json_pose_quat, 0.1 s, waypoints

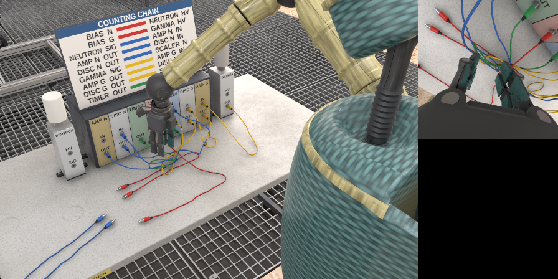R 747 15 115, 7 2 -100, 31 -95 1, 45. Camera -209 644 961, 61 -53 -59, -67 -74 -3
{"arm": {"position": [0.747, 0.015, 0.115], "rotation": [0.002, -0.987, -0.156, -0.038], "gripper": 0.045}}

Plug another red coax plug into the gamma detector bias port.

{"arm": {"position": [0.720, 0.040, 0.115], "rotation": [0.009, -0.969, -0.245, -0.034]}}
